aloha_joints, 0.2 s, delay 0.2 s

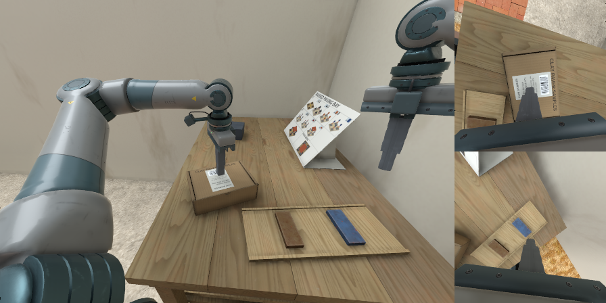R joints 125 17 -100 83 121 -104 78, 593 -73 248, -5 -16 -99, -23 -96 17, 0. L joints 123 58 -107 121 -72 92 25, 500 328 111, 1 2 -100, 58 82 3, 0. Torso joints 534. Base. Head 34 31. Camera 142 62 465, 71 47 -52, 55 -83 0
[2.149, 1.018, -1.876, 2.109, -1.257, 1.602, 0.430, 0.00, 2.173, 0.294, -1.751, 1.444, 2.108, -1.807, 1.355, 0.00, 0.534, 0.000, 0.000, 0.000, 0.588, 0.535]

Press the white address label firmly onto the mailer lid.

[2.113, 1.043, -1.889, 2.124, -1.311, 1.580, 0.394, 0.12, 2.173, 0.293, -1.752, 1.443, 2.108, -1.808, 1.355, 0.01, 0.534, 0.000, 0.000, 0.000, 0.586, 0.535]
